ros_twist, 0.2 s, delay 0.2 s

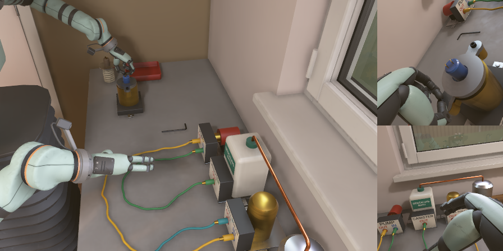R 382 -239 245, 36 70 -62, 89 -45 2, 81, tips 13 -10 103, 18 89 104, 3 90 105. L 389 374 111, 0 0 -100, -94 35 0, 0, tips 13 -31 89, 16 -49 92, 5 -37 53. Base. Camera 404 -759 751, 16 76 -63, 98 -20 1

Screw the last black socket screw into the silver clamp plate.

right_twist: {linear: {x: -0.001, y: -0.003, z: -0.001}, angular: {x: 0.00, y: 0.00, z: 0.00}}
right_gripper: {position: 0.081}
right_thumb: {thumb_x: 0.000, thumb_y: 0.000, thumb_z: 0.000}
right_index: {index_x: 0.000, index_y: 0.000, index_z: 0.000}
right_middle: {middle_x: 0.000, middle_y: 0.000, middle_z: 0.000}
left_twist: {linear: {x: 0.004, y: -0.004, z: 0.002}, angular: {x: 0.01, y: 0.00, z: -2.03}}
left_gripper: {position: 0.000}
left_thumb: {thumb_x: 0.000, thumb_y: 0.000, thumb_z: 0.000}
left_index: {index_x: 0.000, index_y: 0.000, index_z: 0.000}
left_middle: {middle_x: 0.000, middle_y: 0.000, middle_z: 0.000}
cmd_vel: {linear: {x: 0.000, y: 0.000}, angular: {z: 0.00}}
